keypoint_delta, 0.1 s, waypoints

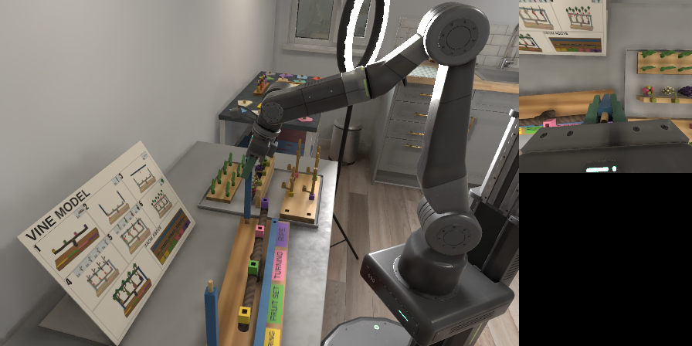R -16 479 814, -34 94 4, 12 0 99, 17. Base. Camera 692, 2 51 86, 100 -4 0

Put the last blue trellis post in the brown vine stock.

R500503500502500517498500482 B500500500
